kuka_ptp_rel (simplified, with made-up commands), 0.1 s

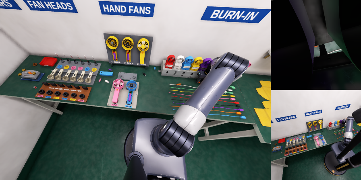R joints 34 72 48 0 60 -34, 567 -347 14, 0 0 -100, -1 -100 0, 23. Torso joints 535. Base. Camera 8 160 743, 49 6 -87, 11 -99 0

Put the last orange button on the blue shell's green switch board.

PTP_REL {A1 0.02, A2 0.07, A3 -0.10, A4 -0.01, A5 0.08, A6 -0.02}
GRIP(8.9)
